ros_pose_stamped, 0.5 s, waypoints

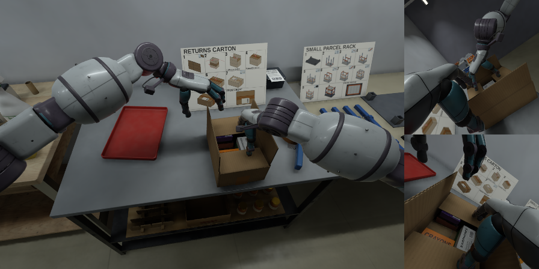R 648 -244 173, 3 0 -100, 100 -6 3, 119, tips 24 -10 152, 30 129 154, 6 131 154. L 715 -89 276, -1 -26 -97, 5 96 -26, 100, tips 22 2 153, 30 -118 155, 6 -118 154. Base. Head -8 49. Camera 175 -12 754, 66 -9 -75, -13 -99 0
right_pose: {position: {x: 0.6484, y: -0.2438, z: 0.1733}, orientation: {x: 0.727, y: 0.687, z: 0.011, w: 0.010}}
right_gripper: {position: 0.1190}
right_thumb: {thumb_x: 0.0242, thumb_y: -0.0103, thumb_z: 0.1515}
right_index: {index_x: 0.0300, index_y: 0.1293, index_z: 0.1537}
right_middle: {middle_x: 0.0057, middle_y: 0.1306, middle_z: 0.1544}
left_pose: {position: {x: 0.7145, y: -0.0889, z: 0.2758}, orientation: {x: -0.026, y: -0.991, z: 0.130, w: 0.001}}
left_gripper: {position: 0.1004}
left_thumb: {thumb_x: 0.0216, thumb_y: 0.0023, thumb_z: 0.1531}
left_index: {index_x: 0.0299, index_y: -0.1184, index_z: 0.1547}
left_middle: {middle_x: 0.0060, middle_y: -0.1184, middle_z: 0.1541}
base: {forward: 0.0000, left: 0.0000, turn_left: 0.000}
head: {pan: -0.131, tilt: 0.847}

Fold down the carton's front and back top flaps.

right_pose: {position: {x: 0.6478, y: -0.2433, z: 0.1710}, orientation: {x: 0.727, y: 0.686, z: 0.010, w: 0.011}}
right_gripper: {position: 0.1169}
right_thumb: {thumb_x: 0.0210, thumb_y: -0.0082, thumb_z: 0.1515}
right_index: {index_x: 0.0300, index_y: 0.1290, index_z: 0.1539}
right_middle: {middle_x: 0.0047, middle_y: 0.1292, middle_z: 0.1550}
left_pose: {position: {x: 0.6753, y: -0.0211, z: 0.2443}, orientation: {x: -0.001, y: -0.993, z: 0.115, w: -0.003}}
left_gripper: {position: 0.0999}
left_index: {index_x: 0.0298, index_y: -0.1178, index_z: 0.1548}
left_middle: {middle_x: 0.0060, middle_y: -0.1191, middle_z: 0.1541}
base: {forward: -0.0001, left: 0.0000, turn_left: 0.000}
